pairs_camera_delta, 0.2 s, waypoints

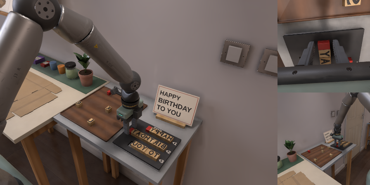R -34 145 874, -1 83 56, 59 -44 68, 38. Base. Camera 645, 2 -83 -56

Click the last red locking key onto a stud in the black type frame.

position x=-6 y=-23 z=-1 rotation rx=+0.0 ry=+0.0 rz=-0.1 | base forward=+0 left=+0 turn_left=+0.0
